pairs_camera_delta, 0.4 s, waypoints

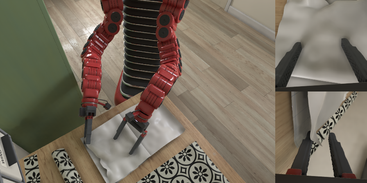R -204 201 788, -1 97 -25, 44 -22 -87, 30. L -56 216 799, -48 83 30, -73 -56 39, 80. Camera 1595, 0 -57 -82

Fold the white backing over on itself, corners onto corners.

R: position x=+4 y=-2 z=-3 rotation rx=+0.0 ry=-12.8 rz=+3.2 | L: position x=+0 y=+3 z=+4 rotation rx=+0.5 ry=+0.4 rz=-0.2
